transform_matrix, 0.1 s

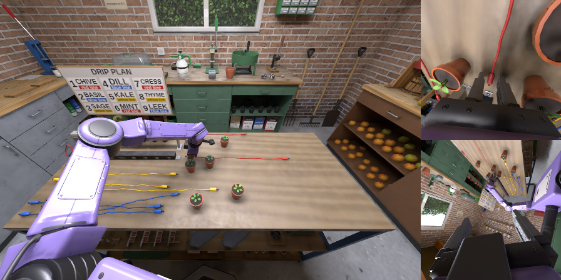R 312 -367 561, 37 78 -51, -89 14 -44, 94. L 605 263 24, 13 30 -95, -95 -23 -20, 30. Base. Head 15 42. Camera 131 22 606, 72 19 -67, 26 -97 0
right matrix: 0.267 -0.889 0.372 0.312 -0.613 0.141 0.778 -0.367 -0.744 -0.436 -0.507 0.561; gripper: 0.094
left matrix: 0.277 -0.952 0.131 0.605 -0.926 -0.228 0.299 0.263 -0.255 -0.204 -0.945 0.024; gripper: 0.030
base: 0.000 0.000 0.000
head: 0.263 0.734

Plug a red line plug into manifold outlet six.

right matrix: 0.268 -0.889 0.372 0.311 -0.612 0.141 0.778 -0.367 -0.744 -0.436 -0.506 0.561
left matrix: 0.276 -0.952 0.135 0.606 -0.927 -0.227 0.299 0.263 -0.254 -0.207 -0.945 0.017
